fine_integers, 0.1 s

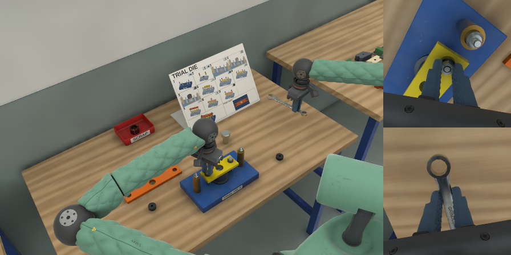R 748 -401 98, 0 0 -100, -30 95 0, 16. L 596 122 116, 0 0 -100, 86 51 0, 16. Base. Camera -199 480 1147, 68 -27 -68, -42 -91 -7
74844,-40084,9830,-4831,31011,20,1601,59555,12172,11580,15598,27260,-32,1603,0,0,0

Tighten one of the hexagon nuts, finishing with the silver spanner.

74857,-40081,9886,-4826,30989,28,7,59498,12187,11564,15529,27313,-27,4,-4,0,-2
